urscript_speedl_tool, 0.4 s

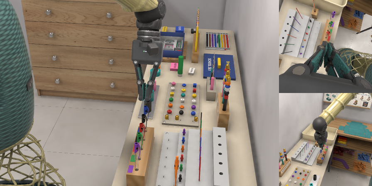R 14 555 905, -6 91 -42, -99 0 15, 4. Camera 744, 0 52 85, 100 0 0

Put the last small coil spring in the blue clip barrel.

speedl(in_tool([-0.001, 0.003, 0.002, 0.00, 0.00, 0.00]), a=5)
rq_move(255)
